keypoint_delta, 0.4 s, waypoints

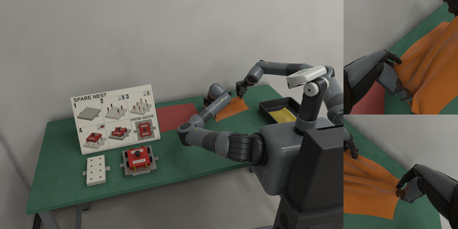R 377 893 1436, 0 100 1, -24 -1 97, 0, tips 16 37 122, 24 50 123, 6 45 64, -14 43 56. L 193 943 1379, 0 100 0, 25 0 -97, 67, tips 17 13 122, 28 -97 126, 6 -44 75, -13 -40 66. Base. Camera 1778, -3 58 82, 100 6 0

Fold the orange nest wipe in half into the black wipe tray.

R500500499499501503499500503t502509497i499492496m500500500r500499501 L497499513505488478507508469t500500500i499507501m500500500r500500500 B500500500
